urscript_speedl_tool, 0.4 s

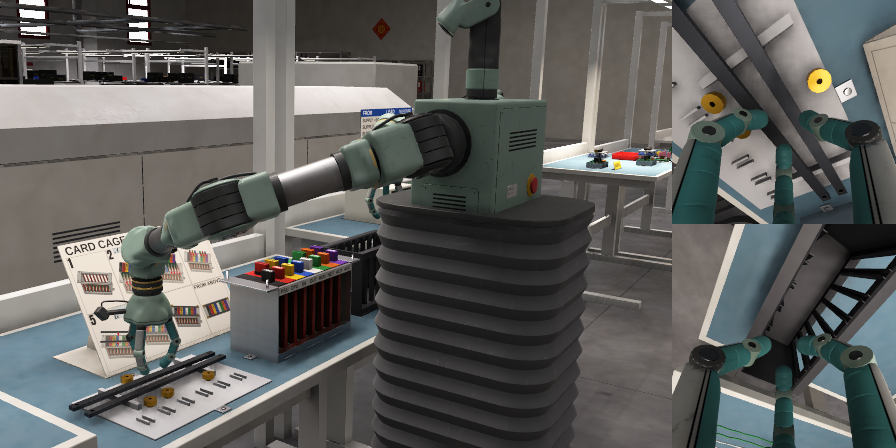R 147 376 2038, -1 100 0, -82 -1 57, 30, tips 0 -23 147, 20 12 146, -20 11 147. L -366 572 1385, 0 100 0, -80 0 60, 36, tips 0 26 147, 23 -13 147, -23 -13 147. Base. Camera 627, 0 20 98, 100 -2 0

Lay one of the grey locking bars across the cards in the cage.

speedl(in_tool([0.000, 0.000, 0.000, 0.00, 0.00, 0.00]), a=5) # right
rq_move(201) # right
set_thumb([0.000, 0.000, 0.000]) # right
set_index([0.000, 0.000, 0.000]) # right
set_middle([0.000, 0.000, 0.000]) # right
speedl(in_tool([0.003, 0.006, 0.036, 0.00, 0.00, 0.00]), a=5) # left
rq_move(190) # left
set_thumb([0.000, 0.000, 0.000]) # left
set_index([0.000, 0.000, 0.000]) # left
set_middle([0.000, 0.000, 0.000]) # left
set_base([0.000, 0.000, 0.000])
